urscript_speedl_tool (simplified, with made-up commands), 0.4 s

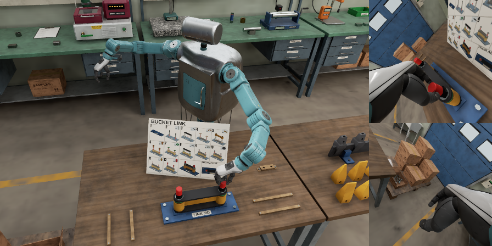R -500 845 1501, 0 100 0, -83 0 -55, 26, tips 15 19 124, 15 75 125, 6 44 74. L 188 950 779, 1 100 0, 100 -1 7, 11, tips 16 -29 124, 16 -64 125, 6 -45 62. Base. Camera 1118, 1 62 79, 100 -2 0

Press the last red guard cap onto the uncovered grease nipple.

right: speedl(in_tool([0.000, 0.000, 0.000, 0.00, 0.00, 0.00]), a=5)
right: rq_move(186)
right: set_thumb([0.000, 0.000, 0.000])
right: set_index([0.000, 0.000, 0.000])
right: set_middle([0.000, 0.000, 0.000])
left: speedl(in_tool([0.001, 0.000, 0.013, 0.00, 0.00, 0.00]), a=5)
left: rq_move(255)
left: set_thumb([0.003, -0.006, -0.003])
left: set_index([0.001, 0.004, -0.001])
left: set_middle([0.000, 0.000, 0.000])
set_base([0.000, 0.000, 0.000])
